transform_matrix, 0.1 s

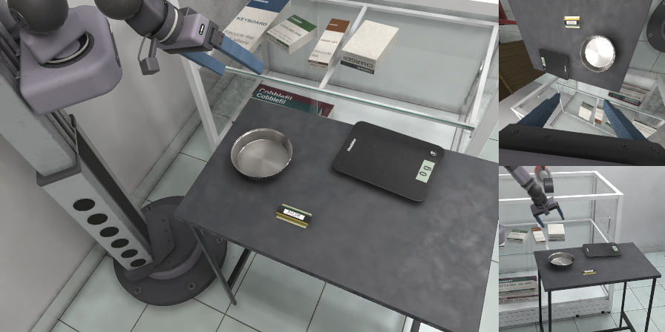R 389 -207 263, 61 3 -79, -53 76 -38, 105. Camera 257 -838 787, 10 59 -80, 93 -34 -13
matrix: -0.592 -0.525 0.611 0.389 -0.648 0.761 0.026 -0.207 -0.479 -0.381 -0.791 0.263; gripper: 0.105

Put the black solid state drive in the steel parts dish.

matrix: -0.562 -0.606 0.563 0.390 -0.745 0.666 -0.027 -0.219 -0.359 -0.435 -0.826 0.255; gripper: 0.100
